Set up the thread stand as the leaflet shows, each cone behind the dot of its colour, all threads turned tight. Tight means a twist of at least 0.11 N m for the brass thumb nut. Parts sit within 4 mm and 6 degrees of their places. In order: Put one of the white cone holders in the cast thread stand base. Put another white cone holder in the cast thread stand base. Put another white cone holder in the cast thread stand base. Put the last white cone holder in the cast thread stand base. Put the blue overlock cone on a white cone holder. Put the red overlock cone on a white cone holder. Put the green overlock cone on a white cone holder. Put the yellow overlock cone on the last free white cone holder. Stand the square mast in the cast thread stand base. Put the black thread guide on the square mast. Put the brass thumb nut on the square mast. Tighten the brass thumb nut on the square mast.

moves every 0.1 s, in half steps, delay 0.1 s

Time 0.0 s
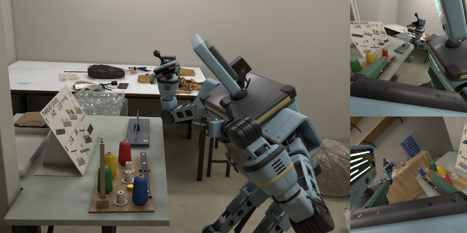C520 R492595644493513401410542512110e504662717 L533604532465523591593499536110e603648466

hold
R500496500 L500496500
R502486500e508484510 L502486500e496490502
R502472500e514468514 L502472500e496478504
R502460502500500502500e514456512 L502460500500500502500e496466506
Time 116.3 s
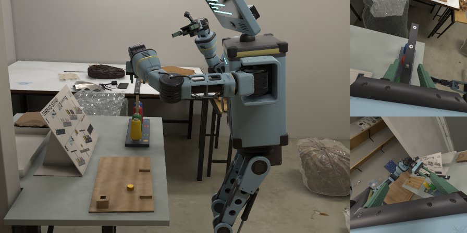C520 R511555744448513416426542553110e572616803 L459612690495577563600500507049e501592593

L502490408488498498500
L504494396488498498500
L504500390485498499500
L504506390485498499500
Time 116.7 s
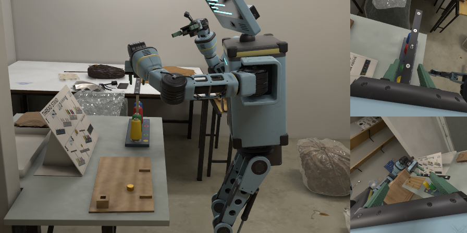C520 R511555744448513416426542553110e572616803 L460609672495582557600500509049e503589580

L504514392486498498500
L503524394486498498500
L502532396486498498500
L504538396486498498500
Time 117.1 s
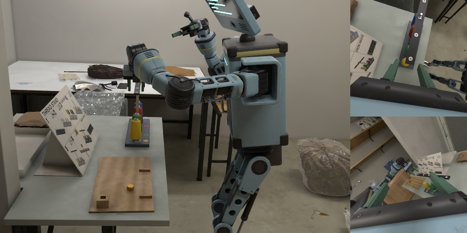C520 R511555744448513416426542553110e572616803 L461612648494588548599501510049e509589565

L506542399486498498500e538502443
L504546403486498498500
L504550404486498498500
L504556404486498498500
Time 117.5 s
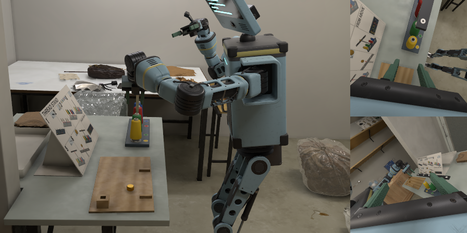C520 R511555744448513416426542553110e572616803 L462621626495592539599500512049e518590552

L502554404486498498500
L504554404486498498500
L506556405485496499500
L505556407485496499500
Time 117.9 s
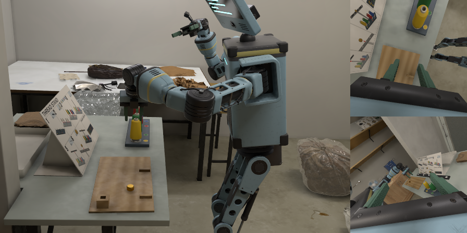C520 R511555744448513416426542553110e572616803 L463633604496596529599500514049e526593543

L503554406486498498500
L504554404486498498500
L506556405486498498500
L505554407486498498500
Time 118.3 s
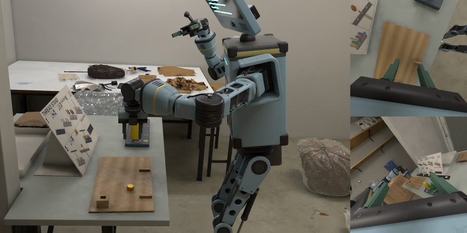C520 R511555744448513416426542553110e572616803 L464645584497598519599500516049e533595537

L506554405486498498500
L506554405486498498500
L505554407486498498500e516500488
L506552411486496498500
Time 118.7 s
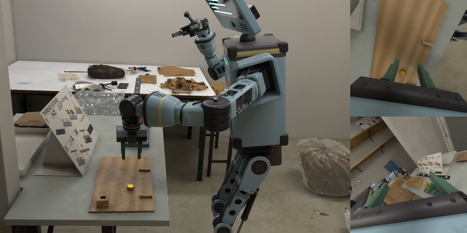C520 R511555744448513416426542553110e572616803 L466657563499600509598500517049e539597534

L505542428490498499500
L504528449492498499500
L503514472
L501504492
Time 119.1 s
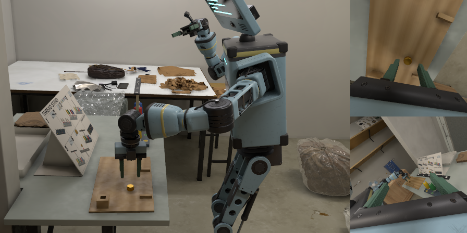C520 R511555744447513416426542553110e572616803 L467667547500600501598499519049e541597533

hold
hold
L500524500
L501546498
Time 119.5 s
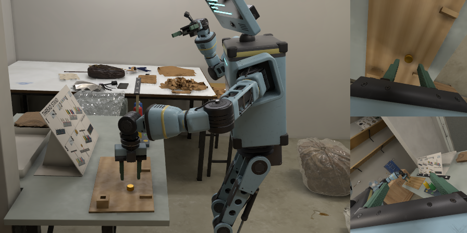C520 R511555744448513416426542553110e572616803 L467668546500600500598500520049e541598533

L501554498
L500546500499500502500
L502528501
hold
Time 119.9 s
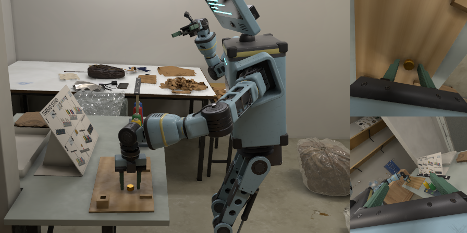C520 R511555744448513416426542553110e572616803 L467678545500600500598500520049e540601534

L500500500
hold
L500502500500500500460
L500502500500500500460
L500500500500500500461
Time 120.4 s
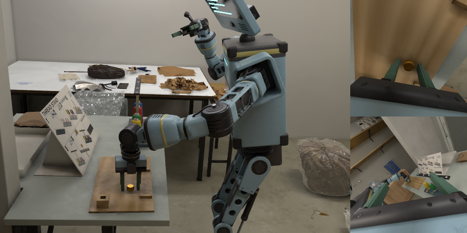C520 R511555744448513416426542553110e572616803 L467679545500600500598500520039e540602534

hold
L500496500
L500478500
L500462500
